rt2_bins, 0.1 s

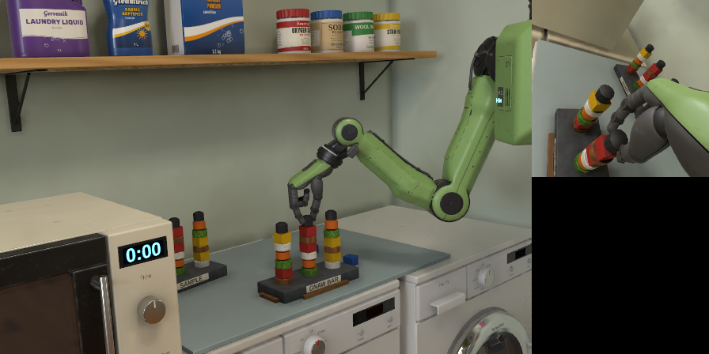R 531 -139 181, 0 0 -100, 100 6 0, 5, tips 1 32 125, 28 58 125, 7 45 69, -10 42 61. Base. Camera 587 1205 508, 3 -99 -17, -100 -2 -5

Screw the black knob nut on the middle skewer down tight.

0 128 128 128 128 128 128 255 129 128 128 127 128 128 128 128 128 128 128 128 128 128 128
